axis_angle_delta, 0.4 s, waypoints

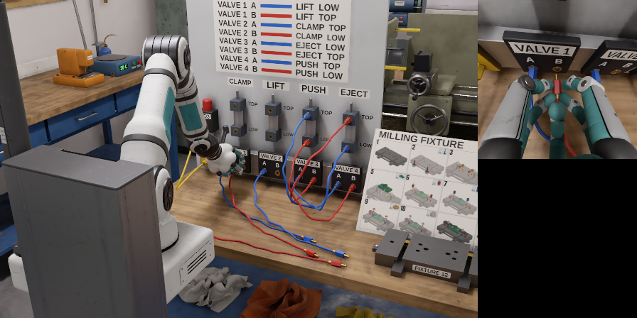R 762 174 66, 72 -7 -69, -56 -65 -51, 21, tips 0 -25 147, 23 -8 147, 7 8 145, 12 -17 93, -10 -3 145. Base. Camera -719 -664 799, 81 45 -38, 47 -88 -3

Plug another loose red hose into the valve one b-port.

position: 1.2 -0.2 -0.3; rotation: 0.06 0.61 0.79 0.7; gripper: 0.6; thumb: 0.0 0.0 0.0; index: 0.0 0.0 0.0; middle: -1.0 -0.7 -0.8; ring: 0.0 0.0 0.1; little: 1.0 0.6 -0.6
base: 0.0 0.0 0.0
